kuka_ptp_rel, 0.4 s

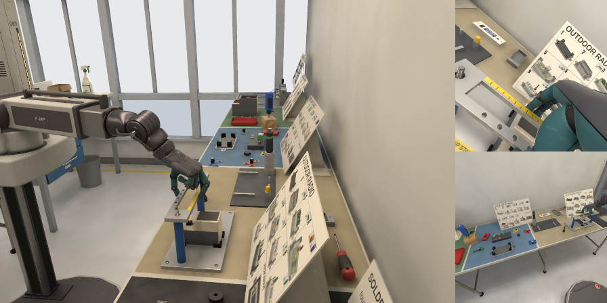R joints 18 90 67 14 -56 -23, 679 -146 153, -1 2 -100, 100 1 -1, 57, tips 15 9 123, 24 81 123, 6 81 123, -8 28 65, -17 31 56. Torso joints 678. Base. Camera 913 -994 587, -14 93 -34, 99 13 -3

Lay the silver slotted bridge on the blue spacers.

GRIP(68.9)
SET_thumb({thumb_x 0.0, thumb_y -4.4, thumb_z -0.2})
SET_index({index_x 0.0, index_y 7.4, index_z 0.0})
SET_middle({middle_x -0.3, middle_y 7.1, middle_z 0.0})
SET_ring({ring_x -0.9, ring_y 2.0, ring_z 10.3})
SET_little({little_x -1.5, little_y -0.1, little_z 10.1})
